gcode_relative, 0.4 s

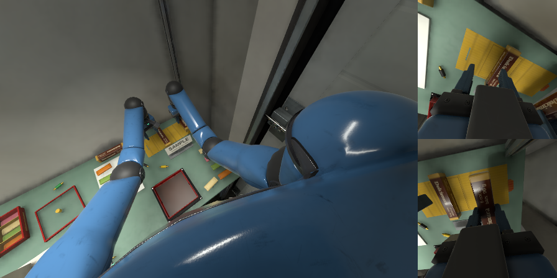R 646 -164 120, 9 0 -100, 13 -99 1, 34. L 658 20 85, 1 0 -100, 39 -92 1, 57. Base. Camera 90 -35 768, 46 -26 -85, -50 -87 0

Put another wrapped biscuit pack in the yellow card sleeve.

T1 G91 G1 X11.9 Y68.8 Z-42.2 A0.0 B4.4 C0.0 S23.0
T2 G91 G1 X4.3 Y55.7 Z3.0 A-0.1 B0.1 C16.8 S67.9
